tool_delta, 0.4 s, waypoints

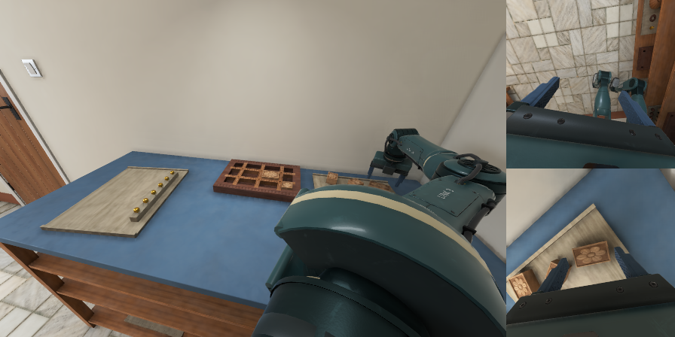R 527 394 598, 20 94 27, 79 0 -61, 85. L -379 320 -179, -1 100 0, 54 1 84, 110. Base. Head -57 30. Camera 468, 0 50 87, 100 0 0

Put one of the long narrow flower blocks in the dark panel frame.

R492499526500500500500 L500500500499499500500 B500500500 E501500
